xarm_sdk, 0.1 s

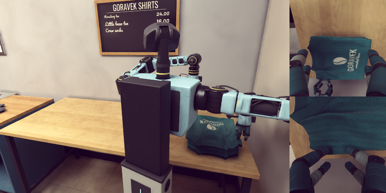R 357 -340 106, 0 0 -100, 97 24 0, 30, tips 19 -23 131, 19 23 131, -19 23 131, -19 -23 131. L 368 -45 292, 0 0 -100, 97 24 0, 112, tips 19 66 132, 19 -66 131, -19 -66 131, -19 66 131. Base. Camera -666 -364 668, 79 51 -34, 53 -85 -3
right.set_servo_cartesian([356.5, -339.5, 106.0, 179.8, -0.1, 103.9])
right.set_gripper_position(226)
right.move_thumb(19.0, -22.9, 131.4)
right.move_index(18.6, 23.0, 131.3)
right.move_middle(-18.6, 22.9, 131.4)
right.move_ring(-18.6, -23.0, 131.4)
left.set_servo_cartesian([368.2, -44.5, 291.7, -179.7, 0.2, 104.0])
left.set_gripper_position(850)
left.move_thumb(18.9, 66.0, 131.5)
left.move_index(18.6, -66.5, 131.5)
left.move_middle(-18.6, -66.2, 131.2)
left.move_ring(-18.6, 65.9, 131.2)
base.move(0.0, 0.0, 0.0)

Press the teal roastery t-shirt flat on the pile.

right.set_servo_cartesian([359.3, -345.6, 115.8, 179.8, -0.1, 103.9])
right.set_gripper_position(224)
right.move_index(18.6, 22.9, 131.4)
right.move_middle(-18.6, 22.6, 131.5)
right.move_ring(-18.6, -22.8, 131.5)
left.move_thumb(18.8, 65.9, 131.6)
left.move_index(18.6, -66.4, 131.5)
left.move_middle(-18.6, -66.1, 131.2)
left.move_ring(-18.6, 65.8, 131.2)
base.move(0.1, 0.0, 0.0)
